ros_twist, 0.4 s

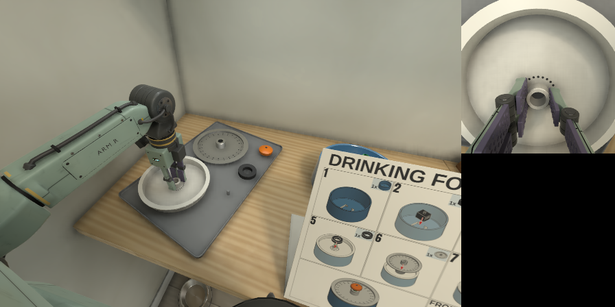R 494 351 28, 0 0 -100, -99 -13 0, 26. Base. Camera 231 37 467, 67 33 -67, 45 -89 0

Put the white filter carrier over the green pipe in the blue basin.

twist: {linear: {x: 0.010, y: -0.016, z: 0.160}, angular: {x: 0.00, y: 0.00, z: 0.00}}
gripper: {position: 0.000}
cmd_vel: {linear: {x: 0.000, y: 0.000}, angular: {z: 0.000}}
